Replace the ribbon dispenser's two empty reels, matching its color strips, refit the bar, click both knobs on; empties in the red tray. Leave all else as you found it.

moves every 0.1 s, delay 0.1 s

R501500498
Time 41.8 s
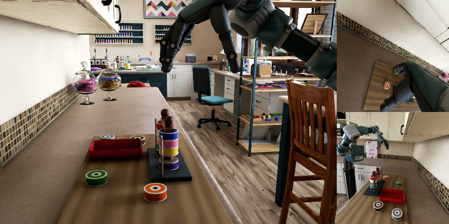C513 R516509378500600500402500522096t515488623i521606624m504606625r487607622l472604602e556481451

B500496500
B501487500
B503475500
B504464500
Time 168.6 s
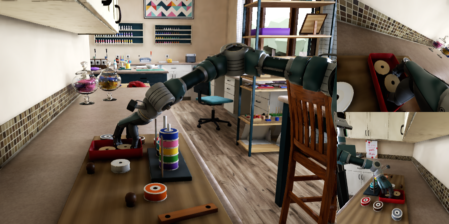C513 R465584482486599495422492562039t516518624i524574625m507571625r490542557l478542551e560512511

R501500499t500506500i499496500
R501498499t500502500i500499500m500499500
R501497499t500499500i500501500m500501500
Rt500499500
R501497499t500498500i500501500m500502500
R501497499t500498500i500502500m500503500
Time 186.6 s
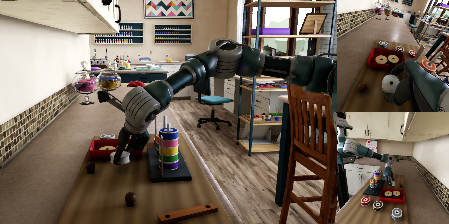C513 R468577451460591507518500598049t515513624i524577625m506577625r490542556l478542551e544509472

R510468506500496500500e508475514
R516462510500495500500
R522459513500494499500
R526461516500494499500
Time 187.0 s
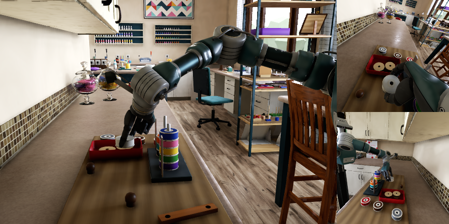C513 R473562455460591504511500599049t515513624i524577625m506577625r490542556l478542551e549496481

R529464518500494500500
R532467520500494500500
R534470521500494499500
R535474522500494499500
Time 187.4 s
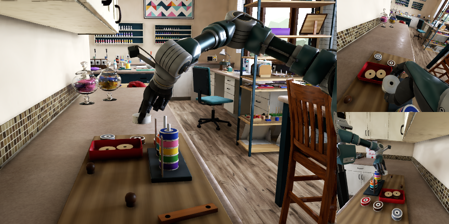C513 R486547464459591501501500600049t515513624i524577625m506577625r490542556l478542551e561485496

R534483520500495499500
R530492518500496500500
R520503512500496500500
R511509506
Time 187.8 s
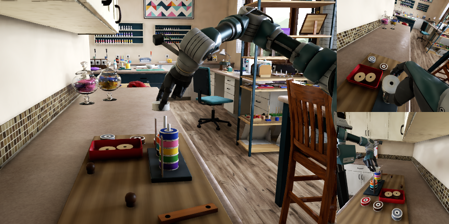C513 R498543472459591497494500600049t515513624i524577625m506577625r490542556l478542551e572483508

R504508501500499499500
hold
R501500498
hold
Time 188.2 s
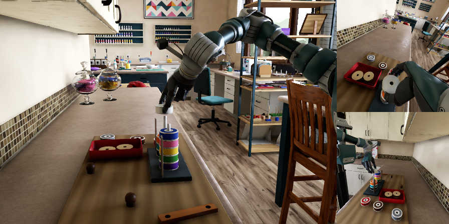C513 R499546472460591497493500600049t515513624i524577625m506577625r490542556l478542551e572484510

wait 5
R501499498
hold
hold
hold
R501503498
R501508498
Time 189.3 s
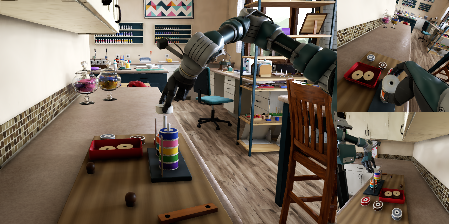C513 R499546472460591497493500600049t515513624i524577625m506577625r490542556l478542551e572484509

R501512498
R501513499
R502519499
R501525498
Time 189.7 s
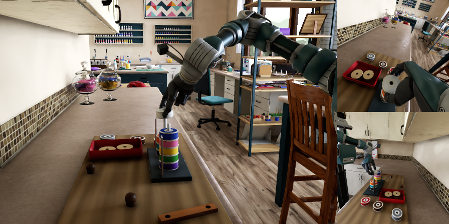C513 R500551472460591497493500600049t515513624i524577625m506578625r490542556l478542551e570487510

R500526498e493509498
R501524498t502513499r500501500
R501519498
R501514499
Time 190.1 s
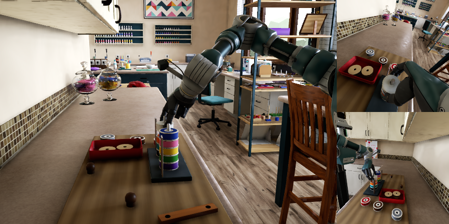C513 R499562472459591497493500600049t515514624i524577625m506578625r490543556l478542551e567490509

R501508499
hold
hold
hold
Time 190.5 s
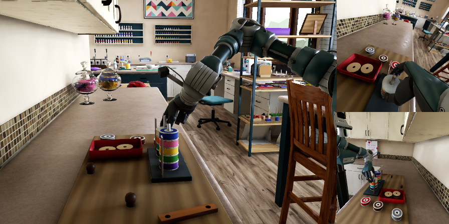C513 R499564472459591497493500600049t516513624i524577625m506578625r490543556l478542551e566491509

hold
R500499498t501506500i500497500m500497500
R500498498t499500500i500499500m500499500
R500497498t500499500i500501500m500501500
R501495498t500499500i500502500m500502500
R501487498t501498500i500502500m500502500
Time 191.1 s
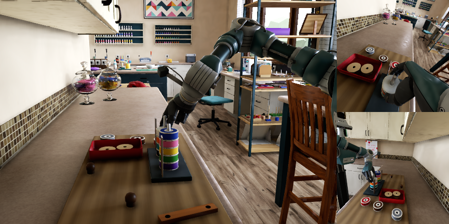C513 R499563472460591497493500600053t515512624i524579625m506580626r490543556l478542551e567491509

R501478500t501497500i500503500m500502500
R500469503t500492500i500509500m500509499r500499502l500499503
R500465509t500494500r500498506
R498467524m500506500r500499505l501498506
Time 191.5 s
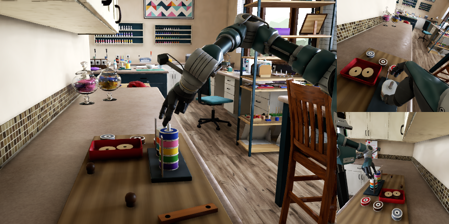C513 R499552474460591497493500600067t515506625i524587626m506588625r490542559l478541553e571486510

R496474538501500500500t500499500r500499503
R495487547r500500502l500500503
R496501548r500500502l500500502e522508523
R496517544500499501500r500500502l500500502
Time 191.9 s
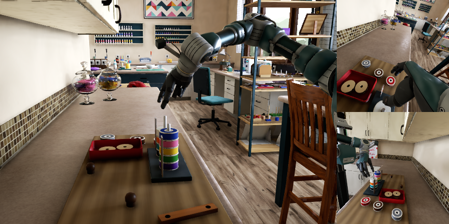C513 R497546493460592497493500600070t515504624i524588626m506589626r490541563l478540558e581487520

R497529537r500500502
R498540528r500500502
R499545519501500500500
R500544510r500499501e496529509
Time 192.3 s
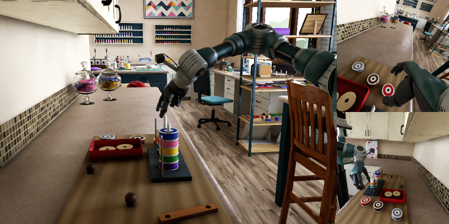C513 R495562506460591497492500600070t515504624i524588626m506589626r490541565l479540559e583496526

R501538504r500499501
R502528502
R502517500500500500500
R501508499
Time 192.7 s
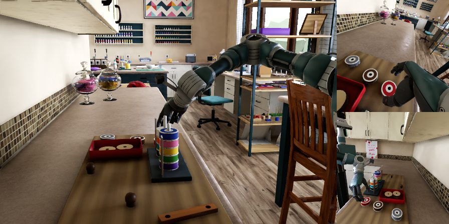C513 R495574508460591497492500600070t515504625i524588626m506589626r490540566l479540559e582504527

hold
hold
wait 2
R501506498
R501512498
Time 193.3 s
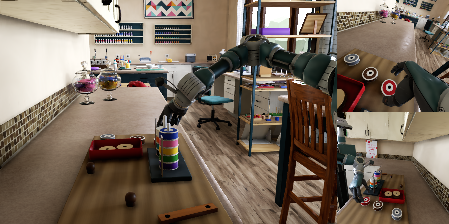C513 R495575508460591497492500600070t515504625i524588626m506589626r490540566l479540559e581504527

R501516498
R500515498
R501513498
R501509499
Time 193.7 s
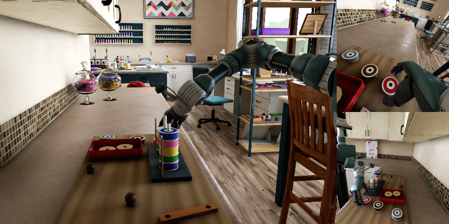C513 R495582507460591497492500600070t515504625i524588626m506589626r490540566l479540559e579507527

R501505499
hold
hold
R501499499
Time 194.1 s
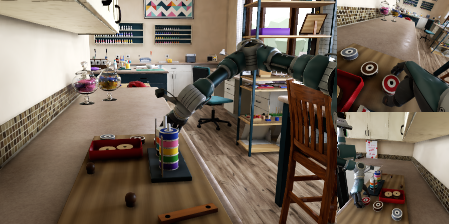C513 R495584507460591497492500600070t515504625i524588626m506589626r490540566l479540559e579508527

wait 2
Rt500505500i500495500m500495500
hold
Ri500495500m500495500
Rt500504500i500495500m500495500
Rt500504500i500495500m500495500
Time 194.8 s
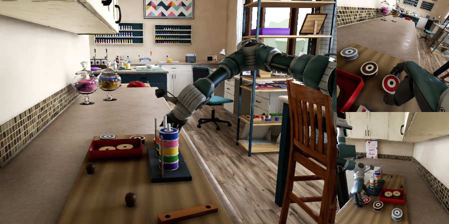C513 R495584507460591497492500600058t515510625i524582626m506583626r490540566l479540559e579508527

Rt500504500i500495500m500495500
Rt500504500i500495500m500494500
Rt500499500i500495500m500494500
Rt500502500i499499500m500499500
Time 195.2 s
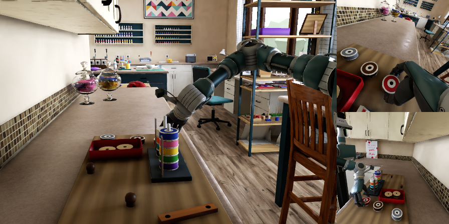C513 R495584507460591497492500600051t515511625i524577626m506577626r490540566l479540559e579508527

Rt500508500i499498500m500499499r500500499
Rt500514499i499497500m500498499r500500497l500500497
Ri500495499m500495498l501500497
R501496499t501513498i500493498m500492498r500500497
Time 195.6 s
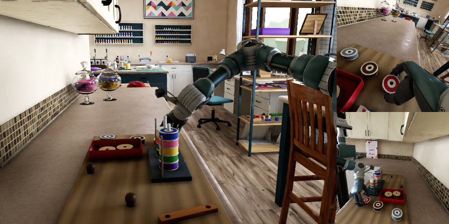C513 R495584507460591497492500600049t515514625i524578626m506578626r490540564l479540557e579508527

R501489499r500500497l501501498
R501484498i499493499r500500497l500500498
R501485498r500500497l500500498
R500489499r500500497l500500498
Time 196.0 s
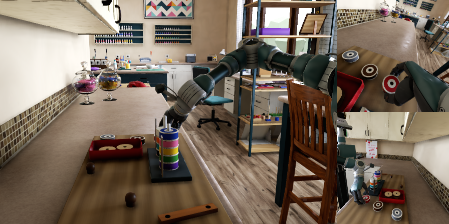C513 R495579507460591497492500600049t515513624i524577625m507577625r491540560l479540554e580506527

hold
R501498499r500501498l500501498
hold
hold
Rm499494499r499501499l500501499
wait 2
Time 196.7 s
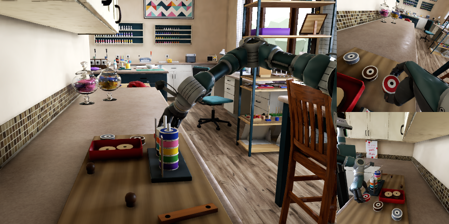C513 R495578507460591497492500600049t515513624i524577625m506577625r490541557l478542551e581506527

R501491498r500501499
R501480498
R501466495
R501458492e505481497
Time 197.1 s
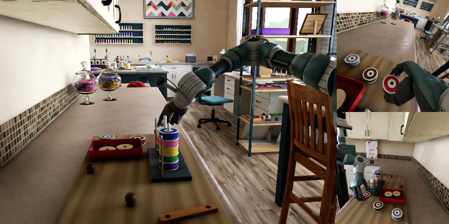C513 R495570507460591497492500600049t515513624i524577625m506577625r490542556l478542551e582503528

R501454486e503478494
R501454480e500479492
R503458473e496481489
R504464466500501500500
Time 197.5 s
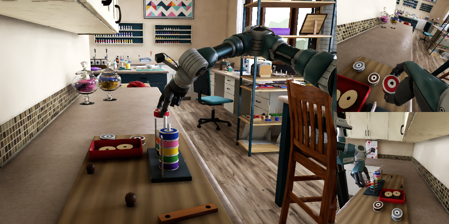C513 R496551499460591497492500600049t515513624i524577625m506577625r490542556l478542551e583493524

R505473458
R505481454
R505491455
R505499459
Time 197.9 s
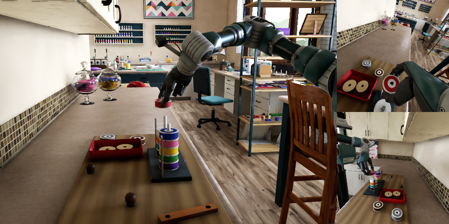C513 R498543481460591498493499600049t515513624i524577625m506577625r490542556l478542551e576487516

R504506469
R503508480
R502505490
hold
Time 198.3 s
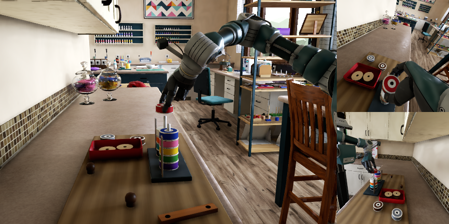C513 R499546472460591498493500600049t515513624i524577625m506577625r490542556l478542551e571487511

hold
hold
hold
R500504499t500513499r500501500e500500500
R500509499e499502500
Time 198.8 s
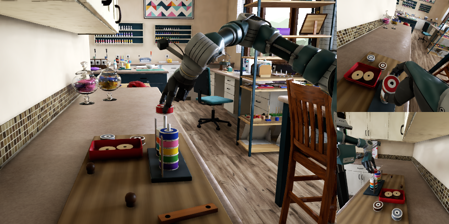C513 R499546472460591497493500600049t515513624i524577625m506577625r490542556l478542551e571487511

R501512499e497504500
R501514499
R501518498
R501522498
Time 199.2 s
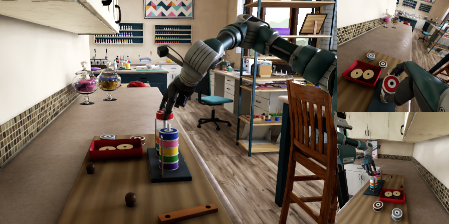C513 R499553472460591497493500600049t514513624i524577625m506578625r490543556l478542551e569489511

R501520498
R501515498
R501507499
hold
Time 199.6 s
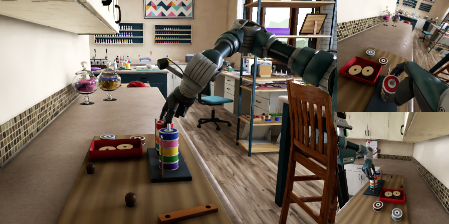C513 R499559472459591497493500600049t514513624i524577625m506578625r490543556l478542551e568492511

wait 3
R500500499t500506500i500497500m500497500
R500498499t500501500i500499500m500499500
Rt500499500i500501500m500501500
R501496498t500499500i500502500m500502500
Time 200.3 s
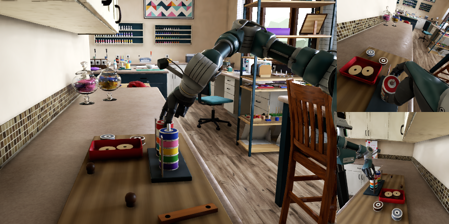C513 R499559472460591497493500600051t514512625i524577625m506578626r490543556l478542551e568492511

R501487498t500498500i500503500m500503500
R501475496500499500500t500497500i500503500m500503500
R502465488500498498500t501493500i500509500m500508500r500499502l500498502
R504461477501496495500i500509500m500508500r500498506l501497503
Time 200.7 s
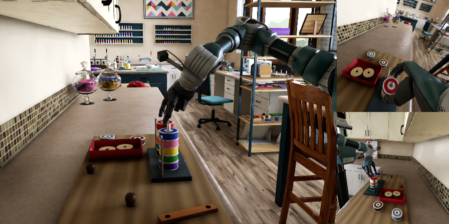C513 R499550471461592497491500600060t514508625i524582625m506583626r490542557l478541551e569488510

R505468463502495494500r500499505l500498505
R506480452502495494500t500499500r500499503e486484468
R507492447502495494500r500500502l500500503e482488463
R508499446501495494500r500500502e484487459
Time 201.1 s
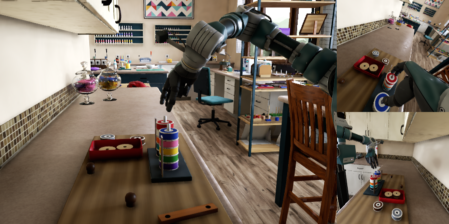C513 R502540452470595497484498599069t515504625i524589625m506589626r490541562l478539556e564481497

R509504447501495494500r500500502l501500502e486487456
R509508447501495495500m501500500r500500502e485494456
R508513447501495495500r500500502l500500502e483503458
R507517448501495494500
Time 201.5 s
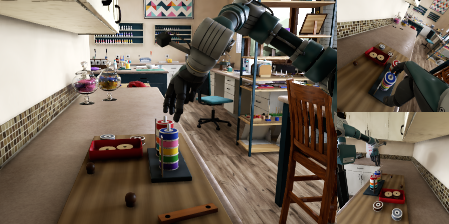C513 R506544430478597497477498597069t515505625i524589625m506589626r490541565l479539559e558478478

R507520450502495494500r500499501l500500501e479519461
R508522451502495494500r500499501e475534466
R508526452501494494500e474547469
R507530455501494494500e479546466
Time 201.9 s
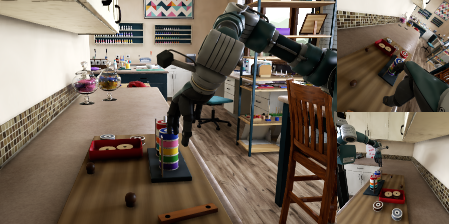C513 R509553409487599498469498595069t515505625i524589625m507589626r490540566l479539559e548491463

R507534458501495494500e487535464
R507536462501495495500e491534466
R505538470501495496500e493536475
R504537480501496496500e494538482
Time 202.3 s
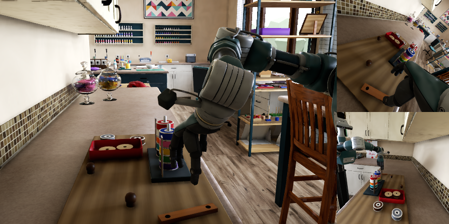C513 R512569394496600499462499593069t515505625i524589625m507589626r490540566l479539559e543506449

R502529490501497497500e496533492
R502520496500498498500e497524496
R501510499500499499500
hold
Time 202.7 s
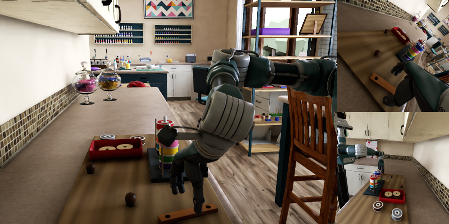C513 R512578391500600500459500591069t515505625i524589625m507589626r490540566l479539559e542516446

hold
R501499500
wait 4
R501500501
hold
hold
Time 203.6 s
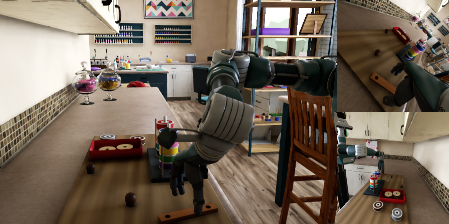C513 R512578391500600500459500591069t515505625i524589625m507589626r490540566l479539559e542516446

hold
R503507501500502500500t500505500i500494500m500494500
R503515502500503500500t500510500i500489500m500489500
R502517501t500511500i500488500m500488500
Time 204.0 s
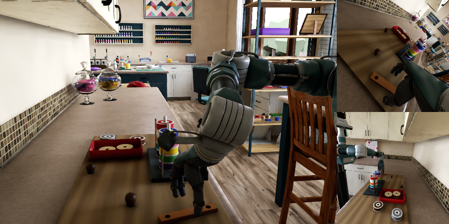C513 R513581391500600500462500592059t515509625i524583625m507583626r490540566l479539559e542518446

R501514501500501500500t500509500i500495500m500495500e499514499
R502507500t500503500i500496500m500496500e499512500
Rt500502500i500498500
Ri500498500m500497500
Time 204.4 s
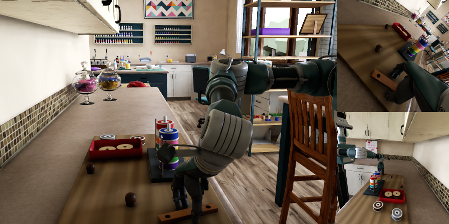C513 R513585391500600500462500593044t515517625i524576625m507576626r490540566l479539559e542522446

Rt500507499i499496500m500496499r500501498l500500498
R501500500t500501500i499500500m500500499r499500500l501500500
Ri500501500m500501500r500500501l500500501
Rr500500501l500500501
hold
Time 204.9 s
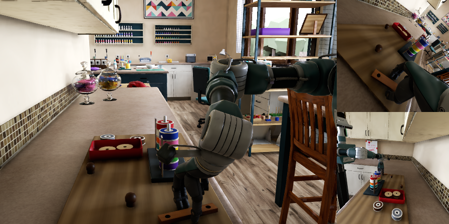C513 R513585391500600500462500593042t515519625i524575625m507575625r490540566l478539560e542522446

Rt500503500i500497500m500497500
Rt500506500i500495500m500495500
Ri500495500m500495500
Rt500505500i500495500m500495500
Rt500505500i500495500m500495500
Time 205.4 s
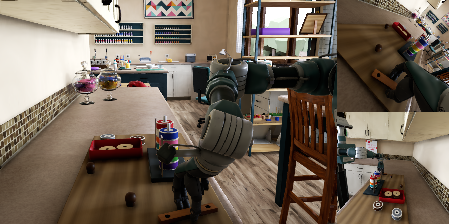C513 R513585391500600500462500593030t515524625i524570625m507569625r490540566l478539560e542522446

Rt500505500i500495500m500495500
Rt500505500i500495500m500495500
Rt500505500i500495500m500495500
Rt500501500i500494500m500499500
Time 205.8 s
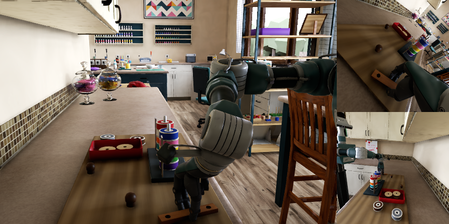C513 R513585391500600500462500593022t515528625i524564626m507564626r490540566l478539560e542522446

Rt500505498i500498499m500498499
Rt501510497i499497498m499496498r500500498l501500498
R501500500t501514496i499496498m499495498r500500497
R501498500r500500497l501500497
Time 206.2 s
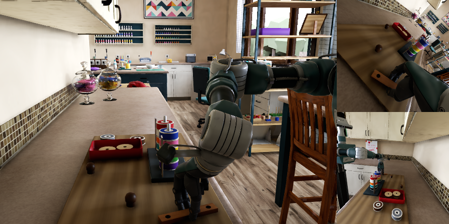C513 R513585391500600500462500593020t515529624i524564625m506564625r490540564l479539558e542522446

R501492500i499494499m500495498r500500497
R501486500m500494498r500500497l501500497
R501485500r500500497
R501487500
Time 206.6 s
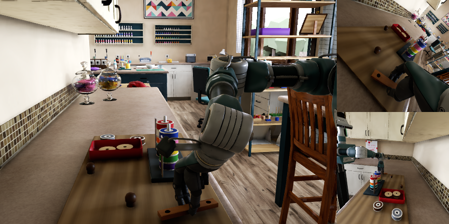C513 R513581391500600500462500593020t515529624i523564626m506563625r490540561l479539555e542520446

R501492500r500500497l500500498
hold
hold
Rr499501498l500501499
hold
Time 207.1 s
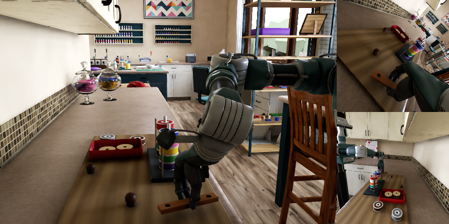C513 R513579391500600500462500593020t515529624i523564626m506563625r490541557l479540552e542519447

hold
R501490501500496500500r500502499l500501499
R501479504500491500500
R500470510500487500500e500483519
R498466516500484500500
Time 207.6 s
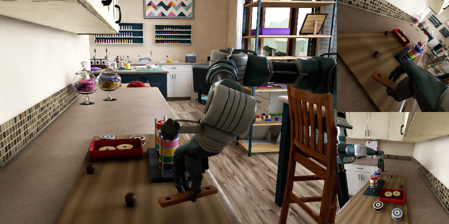C513 R513571393500600500452500588020t515529624i523564626m506563625r490542556l478541551e542514451

R497466523500482500500
R496468527500482500500
R496472531500482500500
R495475533500483500500e514470544
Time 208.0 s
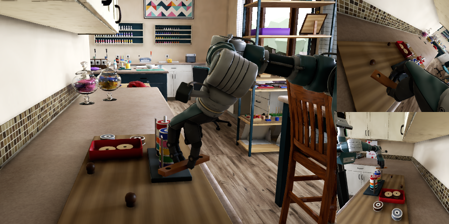C513 R510558404500600500431500572020t515529624i523564626m506563625r490542556l478541551e544504467

R495478535500483500500e520463544
R496479536500482500500e522470545
R495482536500482500500
R494484537500483500500
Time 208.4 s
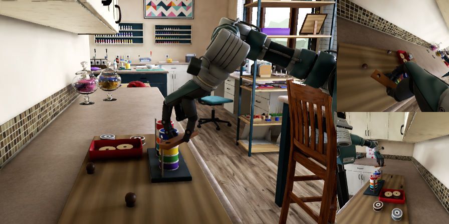C513 R508550420500600500414500552020t515529624i523564626m506563625r490542556l478541551e552493487

R494486538500483500500
R494487538500482500500e523511548
R494490538500482500500e524515545
R494492539500482500500
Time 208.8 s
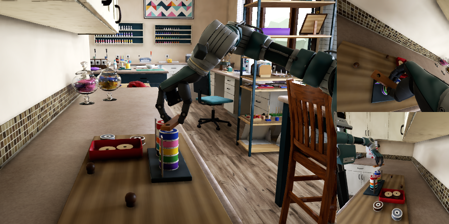C513 R505544437500600499404500528020t515529624i523564626m506563625r490542556l478541551e562496507

R494494539500482501500
R494497539501483501500t500511498r500501499l500501500
R494501538501483501500
R495505534500484500500
